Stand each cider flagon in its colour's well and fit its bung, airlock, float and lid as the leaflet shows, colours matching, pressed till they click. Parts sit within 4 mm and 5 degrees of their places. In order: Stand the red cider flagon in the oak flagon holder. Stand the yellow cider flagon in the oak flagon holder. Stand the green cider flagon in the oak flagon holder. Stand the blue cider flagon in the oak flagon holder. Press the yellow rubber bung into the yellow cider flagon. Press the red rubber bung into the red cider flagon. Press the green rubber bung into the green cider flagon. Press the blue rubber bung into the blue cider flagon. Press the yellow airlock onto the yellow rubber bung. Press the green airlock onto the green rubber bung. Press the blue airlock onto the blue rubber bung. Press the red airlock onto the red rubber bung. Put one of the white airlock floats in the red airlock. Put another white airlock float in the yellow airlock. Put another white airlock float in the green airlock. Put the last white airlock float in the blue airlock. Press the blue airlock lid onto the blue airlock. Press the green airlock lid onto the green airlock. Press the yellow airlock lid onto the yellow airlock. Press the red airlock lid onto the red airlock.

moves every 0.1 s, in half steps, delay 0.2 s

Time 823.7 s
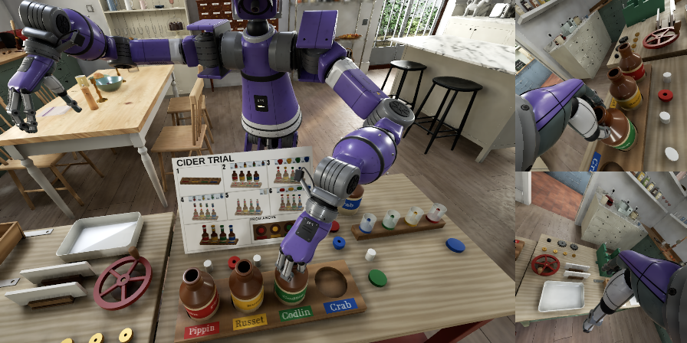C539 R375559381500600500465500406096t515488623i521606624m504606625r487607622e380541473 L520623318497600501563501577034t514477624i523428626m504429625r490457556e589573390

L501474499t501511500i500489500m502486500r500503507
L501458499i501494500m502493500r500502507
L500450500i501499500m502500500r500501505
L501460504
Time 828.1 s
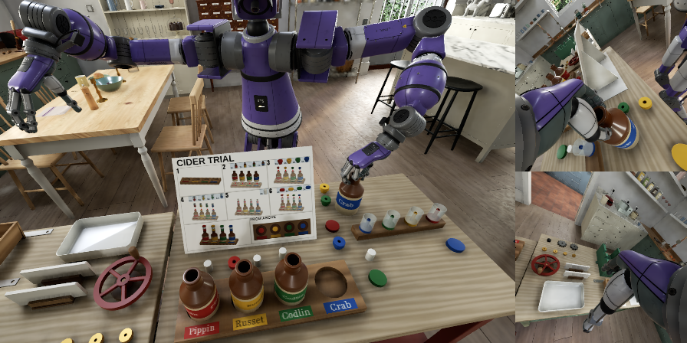C539 R375559381500600500465500406096t515488623i521606624m504606625r487607622e380541473 L580625393500600500597500523036t515478624i524428626m507428625r490460566e627529446

Lt500492499i499505499m500504499
Lt502473492i498514496m499513495r500500497
Lt505458482i497523492m499522490
Lt506455478i497525491m499524489r500500497
L500488500t506455477i497527490m499525489r500500497
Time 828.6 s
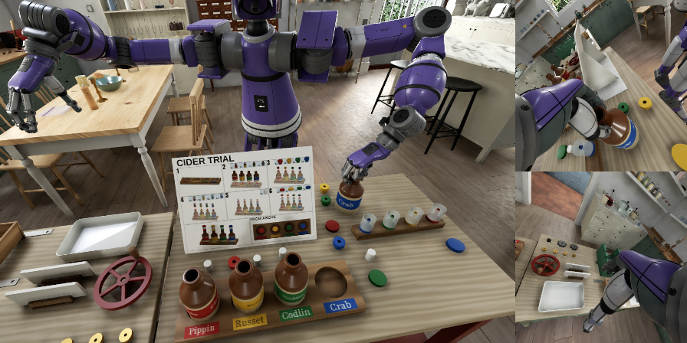C539 R375559381500600500465500406096t515488623i521606624m504606625r487607622e380541473 L580625393500600500597500523029t515475624i523431625m506431625r490460564e627529446

L500476500r500500497
L499470499r500500497
L495470494r500499497
L480464480
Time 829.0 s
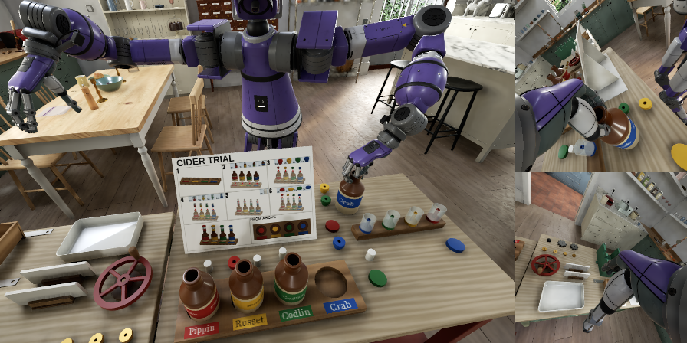C539 R375559381500600500465500406096t515488623i521606624m504606625r487607622e380541473 L580622393500600500597500523028t515474624i525432625m505431625r490460560e627528447

L467460463m500525488r500499498
L455458441
L448458423r500499498
L444464410
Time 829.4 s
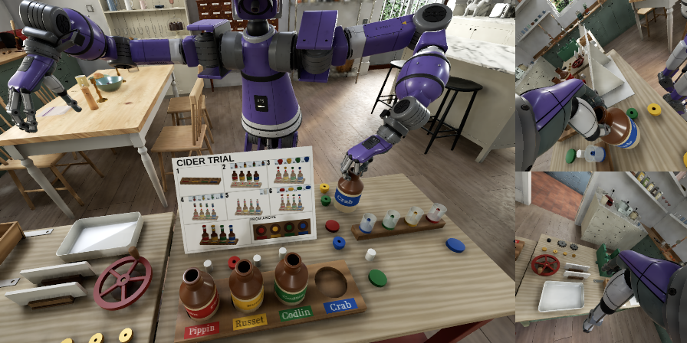C539 R375559381500600500465500406096t515488623i521606624m504606625r487607622e380541473 L574615386500600500597500523028t515475624i525432625m507431625r490459558e627528443

L445472402
L451482396
L455488392
L463496391
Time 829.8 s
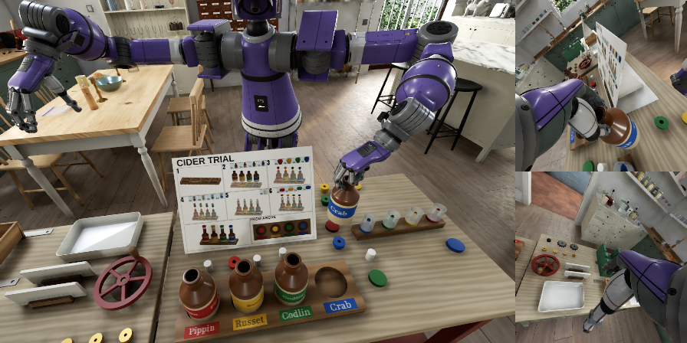C539 R375559381500600500465500406096t515488623i521606624m504606625r487607622e380541473 L563610366500600501597500523028t515475624i525432625m508431625r490458556e625539427

L467502393497498500500
L467506390497496500500e446556415
L465506392497494500500e438548418
L466502399499494499500t507454476r500499500e435532424
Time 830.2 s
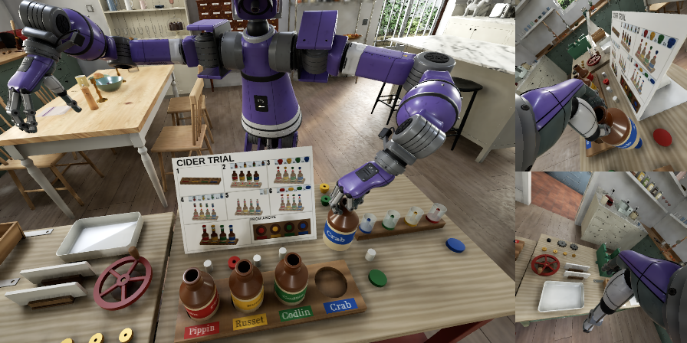C539 R375559381500600500465500406096t515488623i521606624m504606625r487607622e380541473 L556611343500600501597500524028t515475624i525432625m508431625r490458556e616553409

L470498415499492499500
L477494438497494500500
L483494459497496500500
L493500480
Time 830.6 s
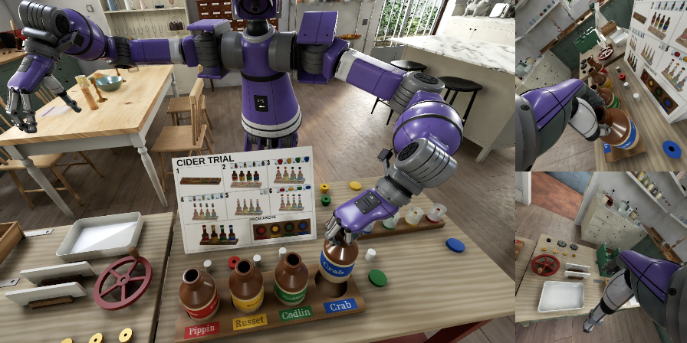C539 R375559381500600500465500406096t515488623i521606624m504606625r487607622e380541473 L549613325500600501596500529028t515475624i525432625m508431625r490457556e603559395

L498506494
L501506501
hold
hold
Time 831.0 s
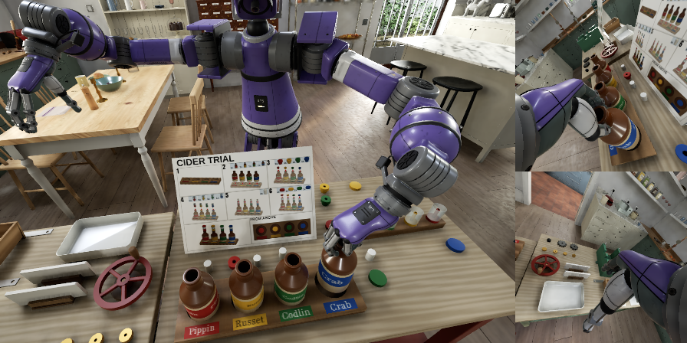C539 R375559381500600500465500406096t515488623i521606624m504606625r487607622e380541473 L548614322500600500596500530028t516475624i525432625m508431625r490457556e601560394

L500494500500498500500
hold
hold
L499502501
